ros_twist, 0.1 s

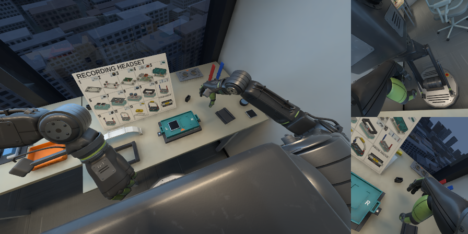R 424 -314 125, 0 -1 -100, 100 5 0, 62, tips 15 8 125, 24 85 126, 6 85 125, -10 40 66, -22 39 60. L 168 110 212, 0 0 -100, 95 33 0, 14, tips 15 -26 124, 15 -67 125, 6 -44 74, -10 -40 66, -22 -39 59. Base. Head -20 58. Camera 87 -25 623, 50 -18 -85, -34 -94 0

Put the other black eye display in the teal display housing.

right_twist: {linear: {x: -0.038, y: -0.274, z: -0.030}, angular: {x: 0.00, y: 0.00, z: 0.00}}
right_gripper: {position: 0.062}
right_thumb: {thumb_x: 0.000, thumb_y: 0.000, thumb_z: 0.000}
right_index: {index_x: 0.000, index_y: 0.000, index_z: 0.000}
right_middle: {middle_x: 0.000, middle_y: 0.000, middle_z: 0.000}
right_ring: {ring_x: 0.000, ring_y: 0.000, ring_z: 0.000}
right_little: {little_x: 0.000, little_y: 0.000, little_z: 0.000}
left_twist: {linear: {x: 0.000, y: 0.000, z: 0.000}, angular: {x: 0.00, y: 0.00, z: 0.00}}
left_gripper: {position: 0.014}
left_thumb: {thumb_x: 0.000, thumb_y: 0.000, thumb_z: 0.000}
left_index: {index_x: 0.000, index_y: 0.000, index_z: 0.000}
left_middle: {middle_x: 0.000, middle_y: 0.000, middle_z: 0.000}
left_ring: {ring_x: 0.000, ring_y: 0.000, ring_z: 0.000}
left_little: {little_x: 0.000, little_y: 0.000, little_z: 0.000}
cmd_vel: {linear: {x: 0.000, y: 0.000}, angular: {z: 0.00}}
head: {pan: 0.00, tilt: 0.00}
